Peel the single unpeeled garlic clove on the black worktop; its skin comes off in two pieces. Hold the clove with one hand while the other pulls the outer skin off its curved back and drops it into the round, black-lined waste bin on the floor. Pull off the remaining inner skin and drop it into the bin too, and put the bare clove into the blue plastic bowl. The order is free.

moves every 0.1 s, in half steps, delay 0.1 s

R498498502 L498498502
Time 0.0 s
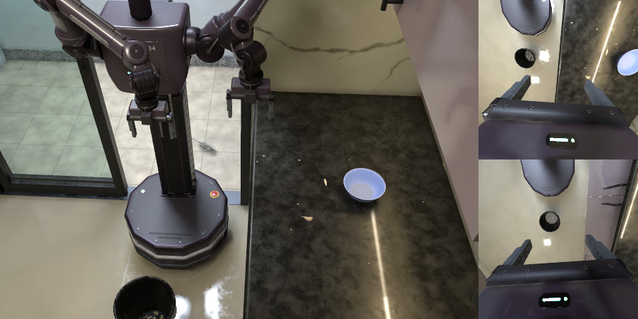C548 R432763510500600500600500495110e369661549 L509742511500600500600500495110e525668585

R498502502 L498502504
R498514502e502516498 L498512504e500514496
R498528504e502530498 L498526502e498528496
R498538504e502540498 L498538502e500538496
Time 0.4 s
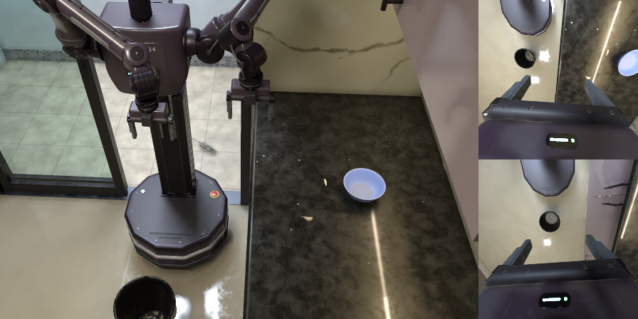C548 R432766510500600500600500495110e369662549 L509744511500600500600500495110e525669585

R498546502e505544494 L498548502e505544494
R498546502e505544494 L498548504e505544494
R500540502e502542496 L498540504e500540496
R498538504e502542498 L498536502e498538498
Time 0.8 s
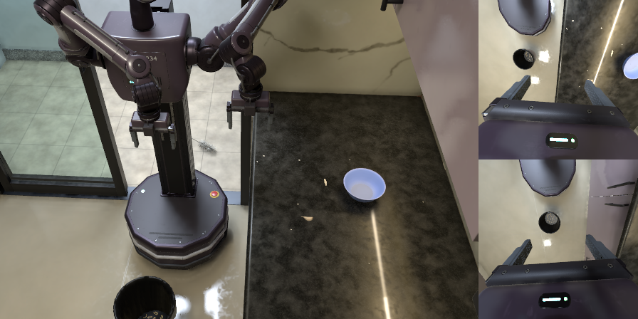C548 R432776510500600500600500495110e370671548 L509755511500600500600500495110e526678585

R498540504e502542498 L498538502e498540496
R498540502e504542498 L498538504e500540496
R498538502e504542498 L498538504e500540496
R498538502e502542498 L498538502e498540496
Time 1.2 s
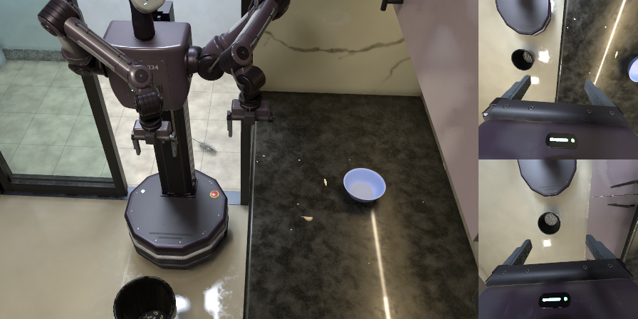C548 R432785510500600500600500495110e370680548 L509764511500600500600500495110e526687585

R498540502e502542498 L498538502e498540496
R498538502e502542498 L498536502e498538496
R498536502e502540500 L498536502e498538498
R498528502e500538504 L498528504e494536497
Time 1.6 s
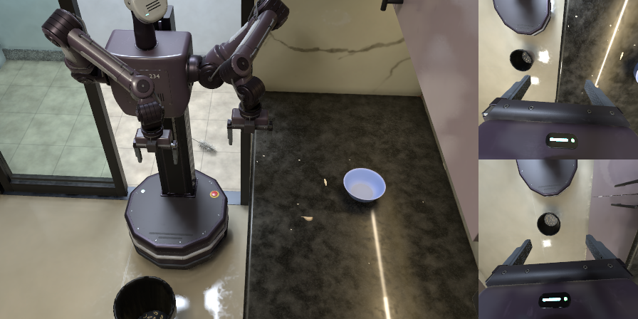C548 R432794510500600500600500495110e370689548 L509773511500600500600500495110e526696585

R498516502e500526504 L498516504e494524499
hold
R498498504 L498498502
hold
